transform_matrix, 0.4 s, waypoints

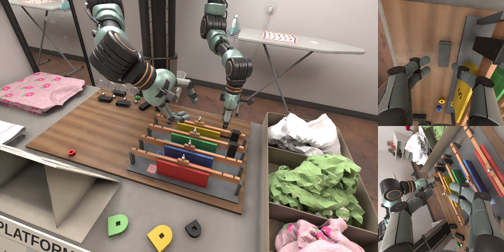R 598 4 1081, -14 71 -69, 36 -61 -71, 32, tips 0 -25 145, 12 24 146, -12 24 146. L 467 204 896, 0 0 -100, 88 -47 0, 42, tips 0 30 145, 12 -29 147, -12 -29 147. Base. Camera 1036 -118 1397, -73 21 -64, 23 97 6
right matrix: 0.924 0.356 -0.140 0.598 0.343 -0.610 0.714 0.004 0.168 -0.708 -0.686 1.081; gripper: 0.032; thumb: 0.000 -0.025 0.145; index: 0.012 0.024 0.146; middle: -0.012 0.024 0.146
left matrix: 0.471 0.882 0.000 0.467 0.882 -0.471 -0.001 0.204 -0.001 0.001 -1.000 0.896; gripper: 0.042; thumb: 0.000 0.030 0.145; index: 0.012 -0.029 0.147; middle: -0.012 -0.029 0.147
base: 0.000 0.000 0.000

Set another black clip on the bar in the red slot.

right thumb: 0.000 -0.026 0.145; middle: -0.012 0.023 0.146
left matrix: 0.479 0.878 -0.001 0.466 0.878 -0.479 -0.001 0.204 -0.001 0.000 -1.000 0.848; index: 0.012 -0.030 0.146; middle: -0.012 -0.029 0.146
